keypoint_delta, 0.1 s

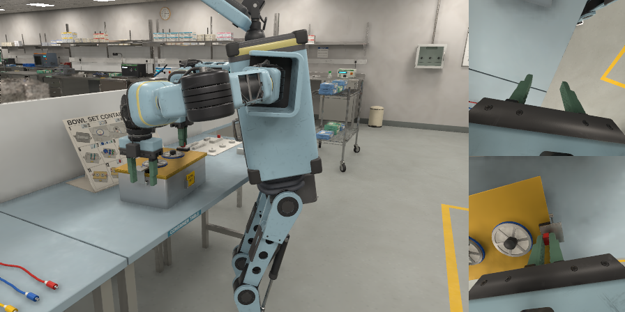R -209 352 1383, 0 100 1, 36 0 93, 11. L -255 344 924, 0 100 0, 93 0 -36, 56. Base. Camera 510, 0 28 96, 100 -1 0

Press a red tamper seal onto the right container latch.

R500511500504500510496500490 L500500500 B500500500
